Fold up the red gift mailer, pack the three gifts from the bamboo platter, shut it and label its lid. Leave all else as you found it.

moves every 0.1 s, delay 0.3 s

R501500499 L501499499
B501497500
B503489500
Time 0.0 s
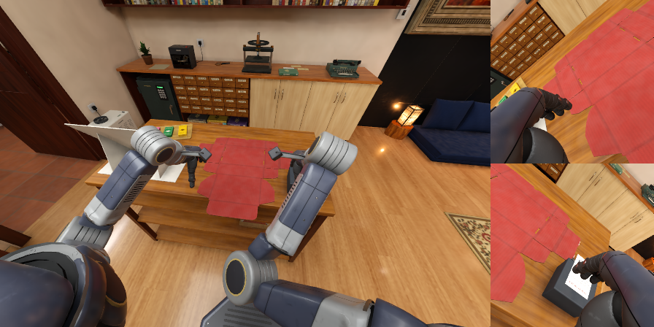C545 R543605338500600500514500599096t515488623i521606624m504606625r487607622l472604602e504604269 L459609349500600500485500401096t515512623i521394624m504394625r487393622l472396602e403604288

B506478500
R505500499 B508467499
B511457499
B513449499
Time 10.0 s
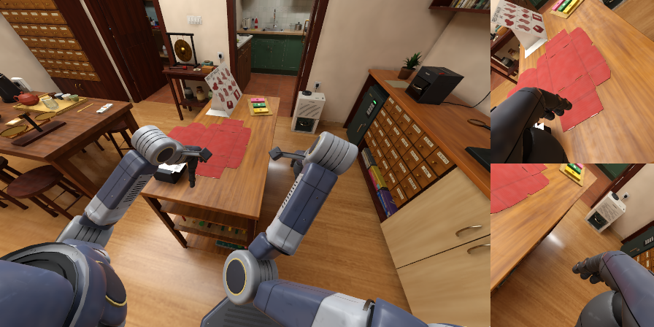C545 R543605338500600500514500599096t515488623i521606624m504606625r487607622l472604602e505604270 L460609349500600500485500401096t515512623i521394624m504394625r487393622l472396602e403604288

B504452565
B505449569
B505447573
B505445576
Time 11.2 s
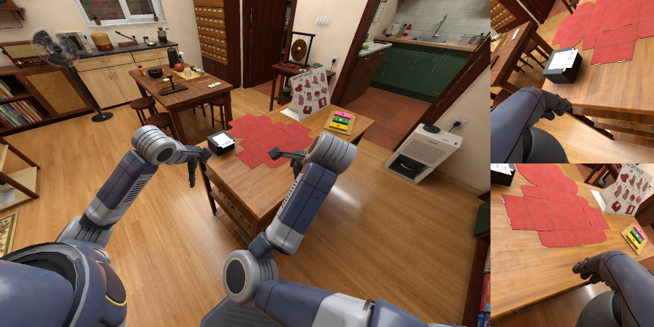C545 R543605338500600500514500599096t515488623i521606624m504606625r487607622l472604602e502604270 L459609349500600500485500401096t515512623i521394624m504394625r487393622l472396602e401604292

B506441581
B506442579
B506444576
B505447573
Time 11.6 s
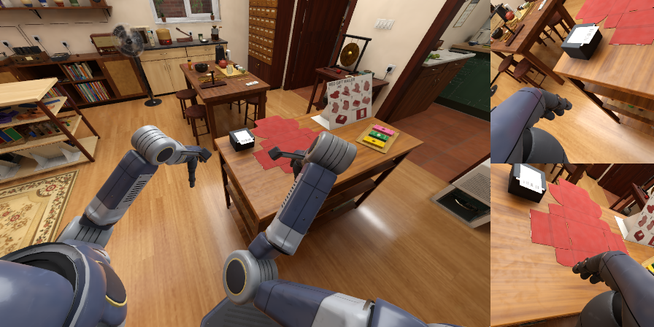C545 R543605338500600500514500599096t515488623i521606624m504606625r487607622l472604602e504604270 L459609349500600500485500401096t515512623i521394624m504394625r487393622l472396602e403604288

B504450569
B504453565
B504456561
B503459556
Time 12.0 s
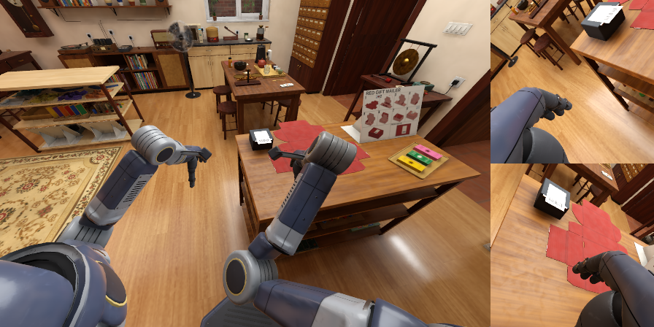C545 R542605338500600500514500599096t515488623i521606624m504606625r487607622l472604602e504604270 L459609349500600500485500401096t515512623i521394624m504394625r487393622l472396602e402604288

B503462551
B502466546
B502471540
B501476533
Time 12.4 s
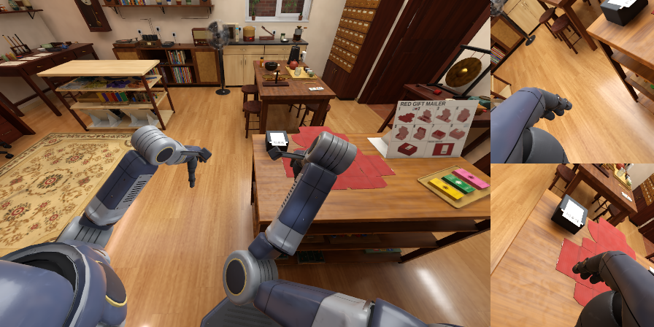C545 R542605338500600500514500599096t515488623i521606624m504606625r487607622l472604602e504604270 L459609349500600500485500401096t515512623i521394624m504394625r487393622l472396602e402604288

B501480527
B501484521
B501489515
B500495508
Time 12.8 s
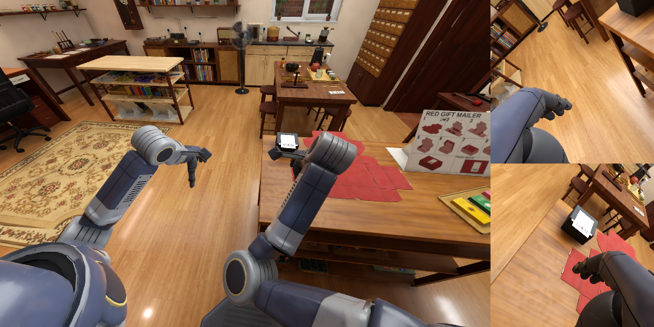C545 R542605338500600500514500599096t515488623i521606624m504606625r487607622l472604602e504604269 L459609349500600500485500401096t515512623i521394624m504394625r487393622l472396602e402604288

B500497503
B500493500
B501484500
B502474500
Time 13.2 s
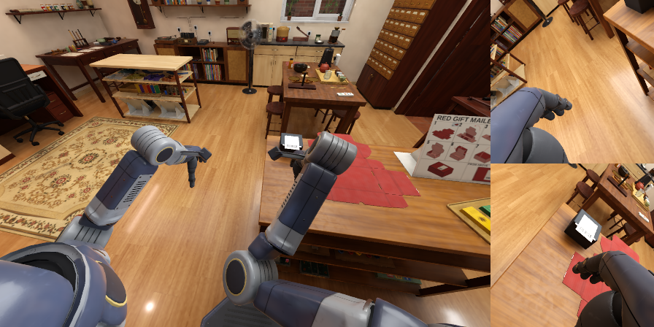C545 R542605338500600500514500599096t515488623i521606624m504606625r487607622l472604602e504604269 L459609349500600500485500401096t515512623i521394624m504394625r487393622l472396602e402604288

B502465500
B502458500
B503451501
B504445501
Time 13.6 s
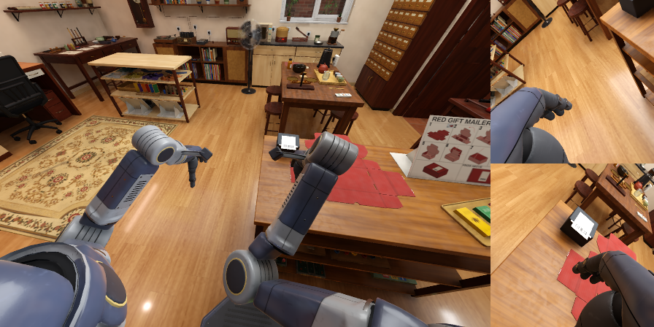C545 R544605338500600500514500599096t515488623i521606624m504606625r487607622l472604602e505604269 L460609349500600500485500401096t515512623i521394624m504394625r487393622l472396602e404604288

B504440501
B504436501
B504433501
B505432500
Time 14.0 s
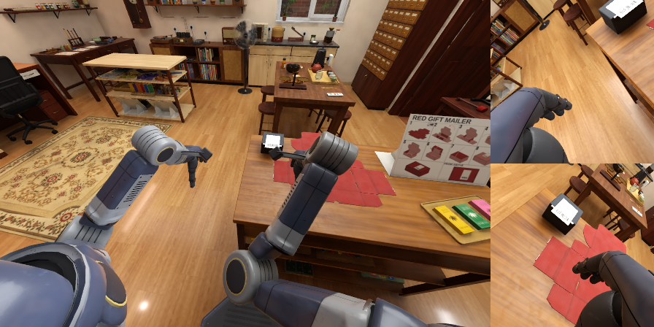C545 R543605338500600500515500599096t515488623i521606624m504606625r487607622l472604602e505604269 L460609349500600500485500401096t515512623i521394624m504394625r487393622l472396602e403604288

B505431500
B504432501
B504434501
B504437501
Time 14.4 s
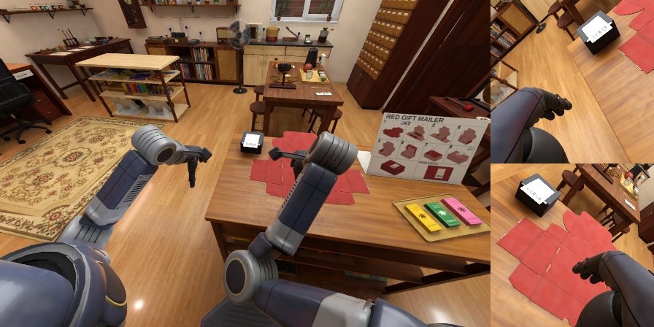C545 R543605338500600500515500599096t515488623i521606624m504606625r487607622l472604602e504604269 L459609349500600500485500401096t515512623i521394624m504394625r487393622l472396602e402604288

B504442501
B503447501
B503453500
B503461500
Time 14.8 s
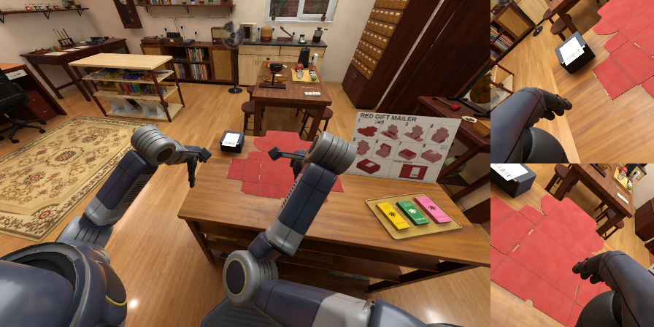C545 R542605338500600500514500599096t515488623i521606624m504606625r487607622l472604602e503604269 L459609349500600500485500401096t515512623i521394624m504394625r487393622l472396602e402604288

B502469500
B501477501
B501486500
hold
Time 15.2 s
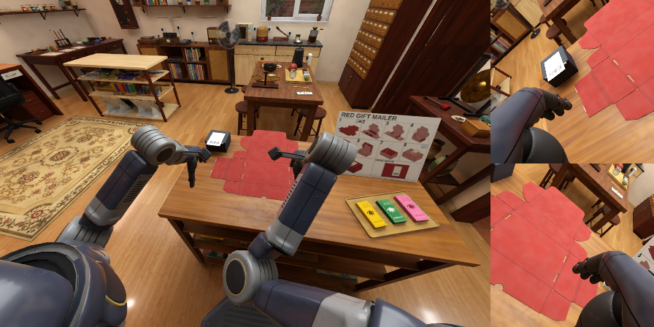C545 R542605338500600500514500599096t515488623i521606624m504606625r487607622l472604602e503604269 L459609349500600500485500401096t515512623i521394624m504394625r487393622l472396602e401604288

hold
hold
hold
hold
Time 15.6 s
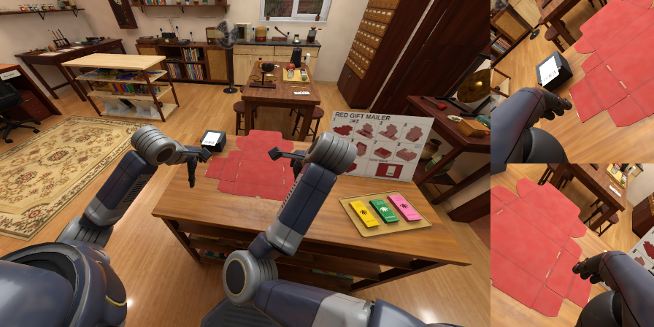C545 R542605338500600500514500599096t515488623i521606624m504606625r487607622l472604602e503604269 L459609349500600500485500401096t515512623i521394624m504394625r487393622l472396602e402604288

hold
hold
hold
hold
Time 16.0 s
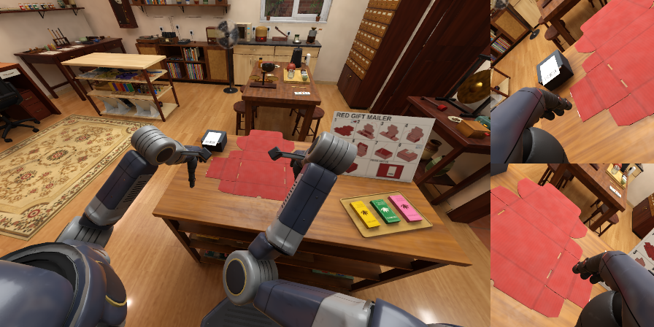C545 R543605338500600500514500599096t515488623i521606624m504606625r487607622l472604602e504604269 L459609349500600500485500401096t515512623i521394624m504394625r487393622l472396602e402604288

R501502499 L501502499
R501509499e500509500 L501509499e500509500
R501518499e500518500 L501517499e500518500
R501523499e501523499 L501523499e501523499
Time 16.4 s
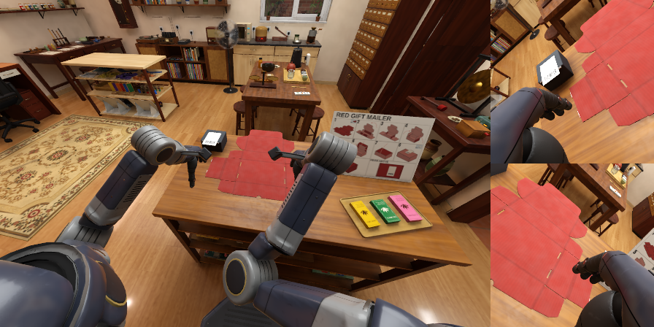C545 R543605338500600500514500599096t515488623i521606624m504606625r487607622l472604602e504604269 L459610349500600500485500401096t515512623i521394624m504394625r487393622l472396602e403604288

R501523499e501523498 L501523499e501523498
R501521498e500521500 L501520498e500521500
R501517498e499519502 L501517498e500519502
R501511499e499514504 L501511499e499514505
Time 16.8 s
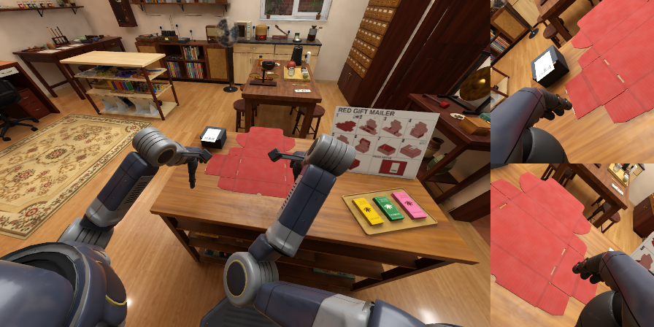C545 R543606338500600500514500599096t515488623i521606624m504606625r487607622l472604602e504605268 L459611349500600500485500401096t515512623i521394624m504394625r487393622l472396602e403605287

hold
hold
hold
hold
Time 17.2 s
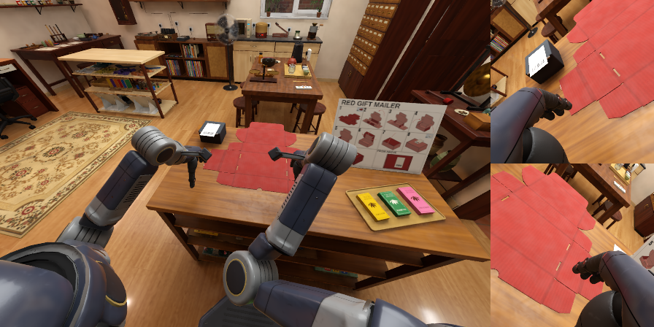C545 R543604338500600500515500599096t515488623i521606624m504606625r487607622l472604602e504604269 L459609349500600500485500401096t515512623i521394624m504394625r487393622l472396602e403604288

hold
hold
R501498501501500500500
R502495505502500499500
R503490510504499498500e505501507
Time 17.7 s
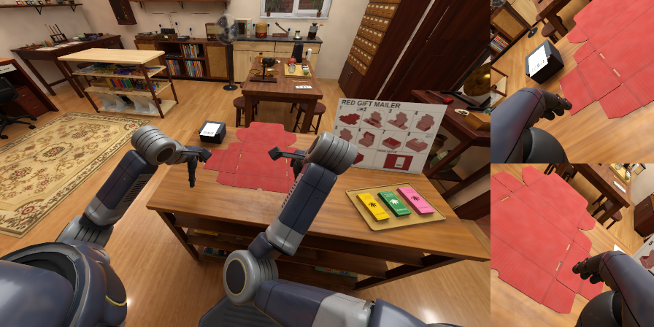C545 R543605338500600500514500599096t515488623i521606624m504606625r487607622l472604602e504604269 L459609349500600500485500401096t515512623i521394624m504394625r487393622l472396602e403604288

R503486514506498496500e509502509
R504482518508498495500e510502511
R505478522509498494500e512502513
R505475526511498493500e515502515
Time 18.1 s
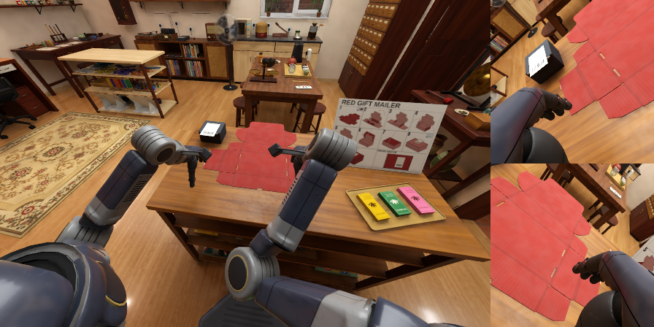C545 R543601342503600504513496599096t515488623i521606624m504606625r487607622l472604602e505604271 L459609349500600500485500401096t515512623i521394624m504394625r487393622l472396602e403604288

R505472528512497492500e518502516
R504470529512496491500e521502518
R504468530512496490500e524502519
R503469531513496489500e527503518
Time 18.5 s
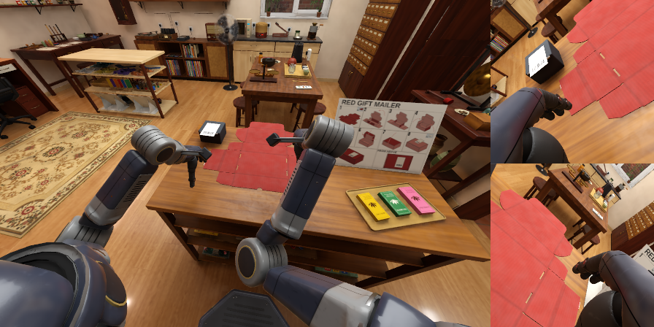C545 R546590355514597521508478597096t515488623i521606624m504606625r487607622l472604602e512604278 L459609349500600500485500401096t515512623i521394624m504394625r487393622l472396602e403604288

R502471531512495487500e530503517
R501474531511495486500e533503517
R500478530510495486500e536503516
R500485530509494486500e538502514
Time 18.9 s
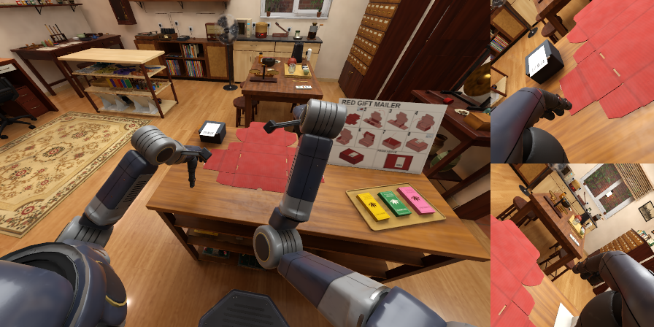C545 R547576370529588538496461592096t515488623i521606624m504606625r487607622l472604602e524605287 L459609349500600500485500401096t515512623i521394624m504394625r487393622l472396602e403604288

R499492531507493486500e540501512
R497499531506492488500e542500510
R494505531504490492500e543497509
R492513530502487497500e544494508
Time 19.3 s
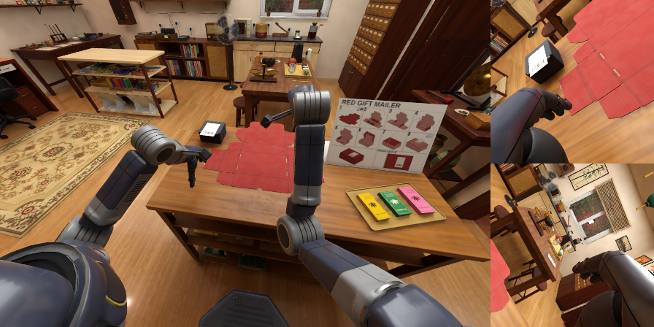C545 R547569384543575551479453586096t515488623i521606624m504606625r487607622l472604602e540605293 L459609349500600500485500401096t515512623i521394624m504394625r487393622l472396602e402604288

R495521528499487501500e545493505
R500529524497489504500e545492502
R506536520495491507500e545490500
R512539515493493510500e542489498
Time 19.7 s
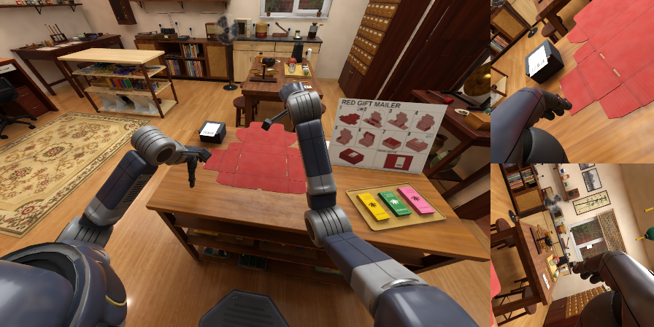C545 R544574398539570560461454580096t515488623i521606624m504606625r487607622l472604602e559603296 L459609349500600500485500401096t515512623i521394624m504394625r487393622l472396602e402604288

R517540510491495512500e538489496
R521538507491498513500e535489494
R526536504491501514500e532489493
R530533501492503514500e529489492
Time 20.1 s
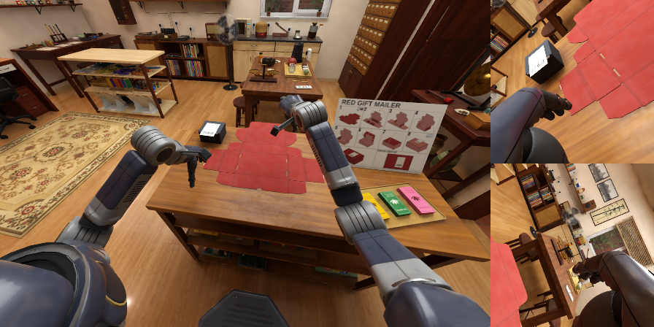C545 R548592406524580554459458581096t515488623i521606624m504606625r487607622l472604602e577598295 L459609349500600500485500401096t515512623i521394624m504394625r487393622l472396602e402604288

R533530499493504513500e526490491
R534526497493505512500e522491491
R534522496494506511500e519492492
R531519496495507509500e516493492
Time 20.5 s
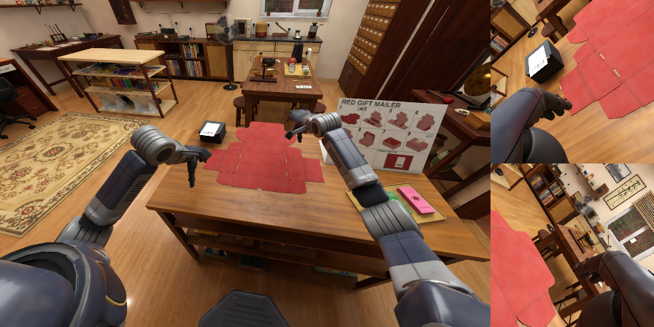C545 R560608407509590543470461587096t515488623i521606624m504606625r487607622l472604602e590594292 L459609349500600500485500401096t515512623i521394624m504394625r487393622l472396602e402604288

R528516496496507508500e513493494
R523511496498505506500e511494495
R518508496498504504500e508496496
R511505497499503503500e504498499
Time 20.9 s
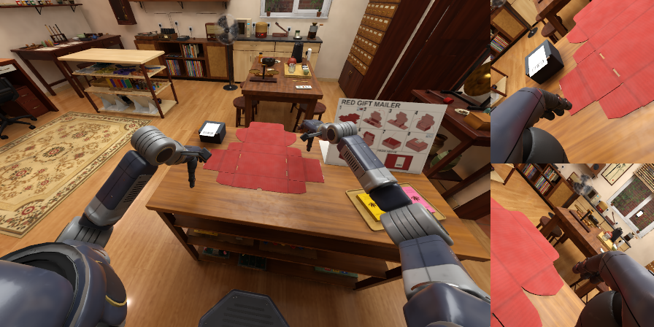C545 R573617405499593536485465592096t515488623i521606624m504606625r487607622l472604602e597591288 L459609349500600500485500401096t515512623i521394624m504394625r487393622l472396602e402604288

R505502498
hold
hold
hold
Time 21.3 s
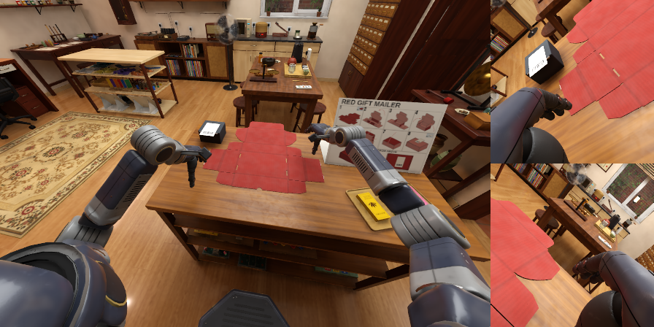C545 R578619404496594534490466593096t515488623i521606624m504606625r487607622l472604602e600590286 L459609349500600500485500401096t515512623i521394624m504394625r487393622l472396602e402604288

hold
hold
R500498498
hold
R500499498
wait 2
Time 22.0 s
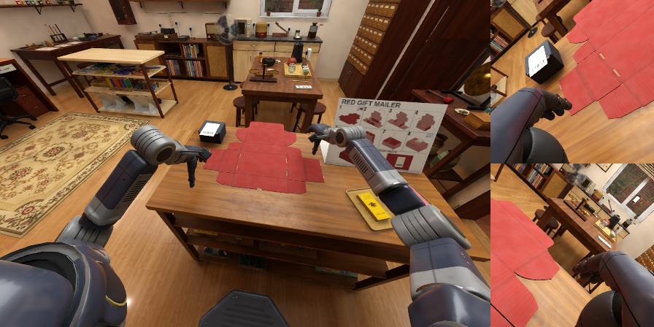C545 R578619404497594534490465593096t515488623i521606624m504606625r487607622l472604602e600590286 L459609349500600500485500401096t515512623i521394624m504394625r487393622l472396602e402604288

Rt500504501i500496501m500496500r500496500l500497502 L507504525505507502500t500496501i500504501m500504500r500504500l500503502
R500499499499500500500t500512501i500488501m500488500r500488500l500491505 L514508552510513505500t500489501i500512501m500512500r500512500l500509505
Ri500487501m500488500r500488500 L516510562511516506500t500489501i500513501m500512500r500512500e510491520
Rt500512500i500489500m500488500r500488500l501491504 L516510562512516506500t500487500i500511500m500512500r500512500l501509504e510489520
Rt500512500i500489500m500488500r500488500l501490503 L516509561513516506500t500488500i500511500m500512500r500512500l501510503e513490520
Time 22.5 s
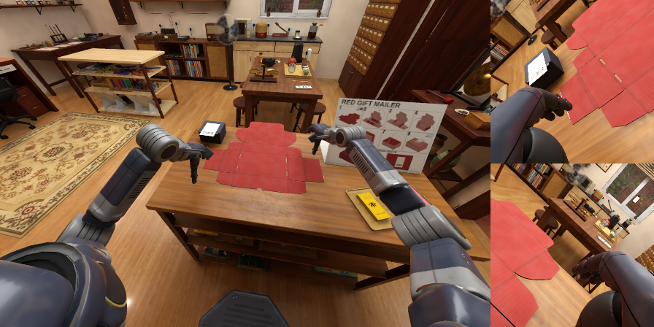C545 R579619404497594534490466594092t515493624i521600626m504601625r488601622l472601604e600590287 L462611360497600507476506403093t515507624i521400626m504399625r488399622l472399604e404603292

Rt500513500i500489500m500488500r500488500l500490502 L516509561513516506500t500488500i500511500m500512500r500512500l500510502e516491521
Rt500505500i500499500m500499500r500495500l500495501 L516509561513516506500t500495500i500501500m500501500r500506500l500506501e518489522
Rt501519498i500492499m500496499r500496500l500495500 L516510562513517506500t501481498i500508499m500504499r500505500l500505500e522488524
Rt500499500i500499500m500499500r500497500 L516510562513517505500t499500500i500501500m500501500e527486525
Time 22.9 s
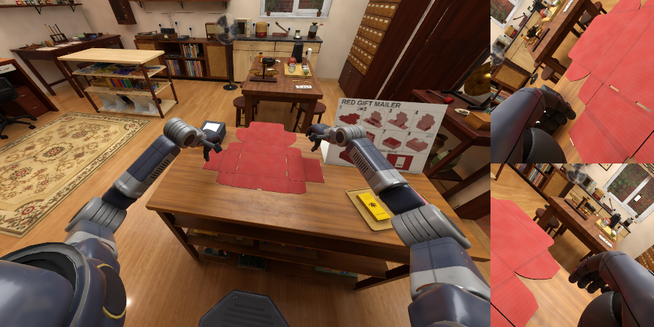C545 R578619404497594533490466594064t515507624i521586626m504587625r488587622l473589609e600590286 L468615384492597522455516412064t515493624i521414626m504413625r488413622l473411609e408599298

Rt501515498i500489499m500492499 L514509558513515505500t501485498i500511499m500508499e530485524
Rt499495500i500499500m500497500 L508504536509508503500t500505500i500501500m500503500
Ri500501500 Lt500504500i500499500
Rt499492501
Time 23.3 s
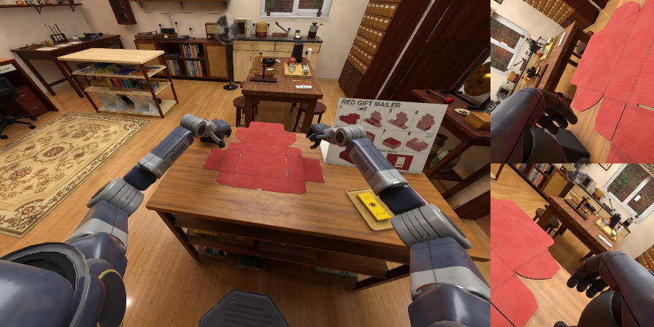C545 R578619404497594533490466594047t515518624i521579625m504581625r488581622l473582609e600590286 L476620415491590542431525432047t515482624i521421625m504419625r488420622l473418609e421591311

hold
hold
hold
L501500499500501500500
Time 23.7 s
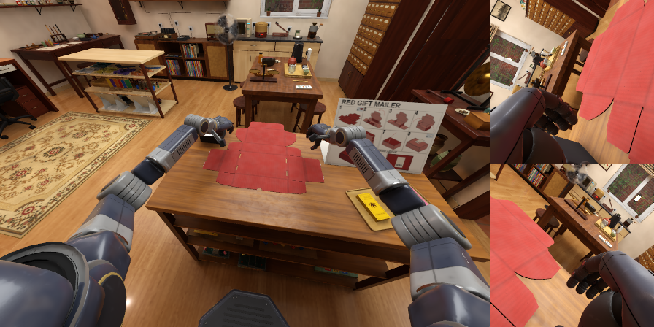C545 R578619404497594533490466594050t515514624i521579625m504580625r488580622l473582609e600590286 L476620418492589546430527434050t515485624i521421625m504421625r488420622l473418609e422591312

R500500499
hold
R499499499
hold
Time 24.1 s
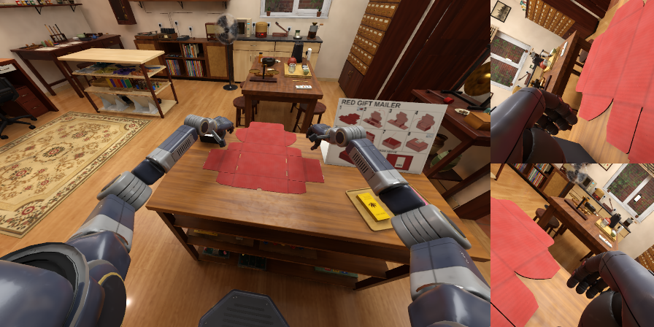C545 R579620404497594533490466594051t515514624i521580625m504580625r488580622l473582609e600590286 L476620418492589546429527435050t515486624i521420625m504421625r488420622l473418609e422591312

hold
R499515510508500501500 L504514510506500494500
R497529520515499502500 L507529520510500489500
R497534517513500501500 L505534517508500491500
R499529510508501500500 L502528509506499495500
